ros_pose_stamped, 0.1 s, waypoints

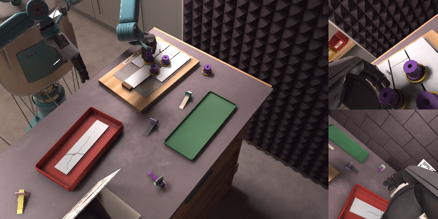R 509 -27 250, 0 0 -100, 100 0 0, 96, tips 15 -12 123, 21 106 124, 4 106 125. L 488 314 71, 0 0 -100, 35 -94 0, 36, tips 15 -20 124, 24 -71 126, 7 -71 126. Base. Camera 1367 -391 1130, -46 41 -79, 69 72 -3
right_pose: {position: {x: 0.5085, y: -0.0272, z: 0.2496}, orientation: {x: -0.707, y: -0.707, z: 0.000, w: 0.000}}
right_gripper: {position: 0.0960}
right_thumb: {thumb_x: 0.0150, thumb_y: -0.0120, thumb_z: 0.1231}
right_index: {index_x: 0.0212, index_y: 0.1056, index_z: 0.1243}
right_middle: {middle_x: 0.0040, middle_y: 0.1063, middle_z: 0.1253}
left_pose: {position: {x: 0.4878, y: 0.3138, z: 0.0714}, orientation: {x: -0.984, y: -0.176, z: 0.001, w: 0.002}}
left_gripper: {position: 0.0357}
left_thumb: {thumb_x: 0.0148, thumb_y: -0.0204, thumb_z: 0.1244}
left_index: {index_x: 0.0243, index_y: -0.0711, index_z: 0.1257}
left_middle: {middle_x: 0.0066, middle_y: -0.0711, middle_z: 0.1255}
base: {forward: 0.0000, left: 0.0000, turn_left: 0.000}

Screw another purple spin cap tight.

left_pose: {position: {x: 0.4878, y: 0.3138, z: 0.0713}, orientation: {x: -0.985, y: -0.174, z: 0.001, w: 0.010}}
left_gripper: {position: 0.0099}
left_thumb: {thumb_x: 0.0153, thumb_y: -0.0301, thumb_z: 0.1231}
left_index: {index_x: 0.0234, index_y: -0.0608, index_z: 0.1249}
left_middle: {middle_x: 0.0061, middle_y: -0.0616, middle_z: 0.1242}
base: {forward: -0.0002, left: -0.0001, turn_left: 0.000}
